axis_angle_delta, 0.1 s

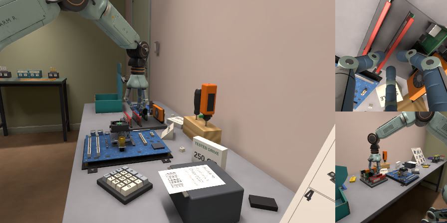R 467 366 88, -1 -1 -100, 100 8 -1, 22, tips 0 -20 146, 16 9 147, -17 9 147. Base. Camera 293 -525 303, 33 91 -25, 94 -33 4

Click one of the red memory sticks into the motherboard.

position: 0.0 0.5 -1.5; rotation: -0.14 0.21 -0.97 0.1; gripper: 2.3; thumb: 0.0 0.0 0.0; index: 0.1 0.0 0.0; middle: 0.0 0.0 0.0
